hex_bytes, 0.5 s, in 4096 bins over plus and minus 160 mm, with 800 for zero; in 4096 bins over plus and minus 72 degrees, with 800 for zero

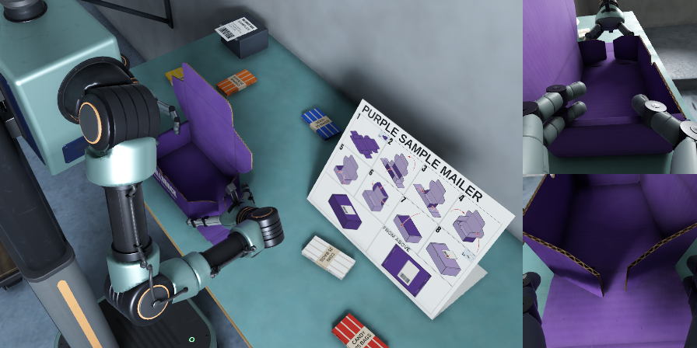R -111 1122 836, -50 56 66, 80 0 60, 126, tips 0 -82 142, 12 84 141, -12 84 141. L -258 1063 1026, 60 33 -73, -79 15 -59, 47, tips 0 32 145, 12 -33 146, -12 -33 146. Base. Camera 1150, 0 77 64, 100 0 0

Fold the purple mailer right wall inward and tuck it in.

7E98017B48007E87FE1B180085B8108006F28268007098267FF80280E7F880180298380080D8078008008008007F4806800800800
